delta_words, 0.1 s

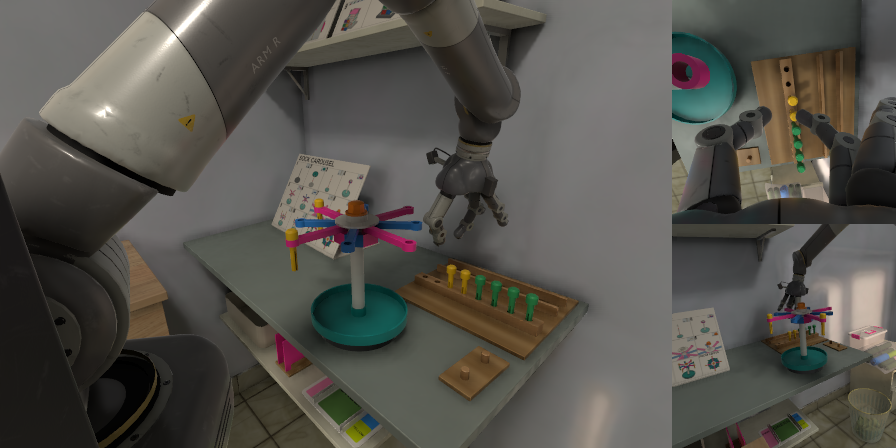R 234 269 693, -8 97 24, 88 -5 47, 32, tips 0 -29 176, 30 122 160, 0 27 178, -30 124 157. Base. Camera 444, -1 33 94, 100 4 0

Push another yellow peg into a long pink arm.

R right 13 down 40 away 15 tipnear 2 ccw 6 tipright 2 open 1t500500500i500504496m500500500r500500500 B500500500
